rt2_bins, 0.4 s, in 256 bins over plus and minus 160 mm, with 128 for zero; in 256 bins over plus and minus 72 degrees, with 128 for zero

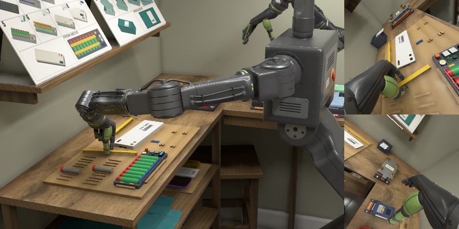R 268 -380 266, 0 0 -100, 100 0 0, 96, tips 15 -12 123, 21 106 124, 4 106 125, -13 107 122, -28 104 102. L 571 276 27, 0 -1 -100, -25 97 -1, 10, tips 15 -29 125, 16 -64 125, 7 -44 74, -10 -40 66, -21 -39 59. Base. Camera -307 1585 721, 41 -84 -35, -90 -43 -3

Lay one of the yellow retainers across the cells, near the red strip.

0 128 128 128 128 128 128 0 128 128 128 128 128 128 128 128 128 128 128 128 128 128 128 127 128 129 123 127 128 250 128 123 128 128 132 128 128 128 128 128 128 128 128 128 128 128 128 128
